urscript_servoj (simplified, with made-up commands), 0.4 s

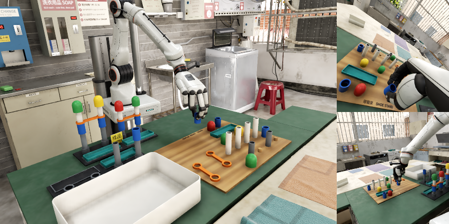R joints -19 5 124 -58 22 64, 603 148 935, 7 0 -100, 99 -7 7, 20, tips 21 45 176, 34 86 178, 9 87 178, -14 59 82, -31 58 74. Torso joints 478. Base. Camera 1417 -451 1317, -82 46 -34, 50 86 -6
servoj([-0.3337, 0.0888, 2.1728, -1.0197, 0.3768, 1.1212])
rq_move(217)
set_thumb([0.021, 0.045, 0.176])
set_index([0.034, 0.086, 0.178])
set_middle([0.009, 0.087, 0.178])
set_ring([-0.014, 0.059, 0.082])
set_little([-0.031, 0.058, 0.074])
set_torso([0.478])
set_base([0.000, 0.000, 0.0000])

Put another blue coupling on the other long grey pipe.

servoj([-0.1251, -0.0092, 2.1300, -0.4226, 0.3832, 0.3433])
rq_move(245)
set_thumb([0.022, 0.062, 0.171])
set_index([0.032, 0.077, 0.175])
set_middle([0.008, 0.078, 0.174])
set_ring([-0.015, 0.061, 0.079])
set_little([-0.031, 0.059, 0.072])
set_base([0.000, 0.000, 0.0001])
